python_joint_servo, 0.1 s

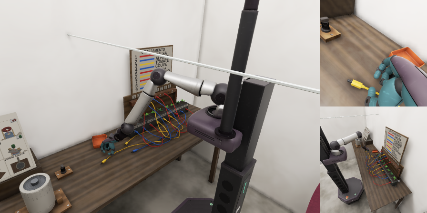R joints -23 83 24 73 32 -19 -29, 543 416 37, -8 28 -96, 96 29 0, 10, tips 18 29 107, 18 66 107, 6 43 74, -10 41 66, -21 39 60. Torso joints 829. Base. Camera -361 864 834, 64 -64 -43, -70 -72 3
arm.servo_j([-0.394, 1.453, 0.411, 1.282, 0.566, -0.328, -0.502])
arm.gripper.move(0.010)
arm.move_thumb(0.018, 0.029, 0.107)
arm.move_index(0.018, 0.066, 0.107)
arm.move_middle(0.006, 0.043, 0.074)
arm.move_ring(-0.010, 0.041, 0.066)
arm.move_little(-0.021, 0.039, 0.060)
torso.move(0.829)
base.move(0.000, 0.000, 0.000)

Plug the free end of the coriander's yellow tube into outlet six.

arm.servo_j([-0.429, 1.505, 0.415, 1.224, 0.555, -0.324, -0.506])
arm.move_thumb(0.018, 0.028, 0.107)
arm.move_index(0.017, 0.065, 0.107)
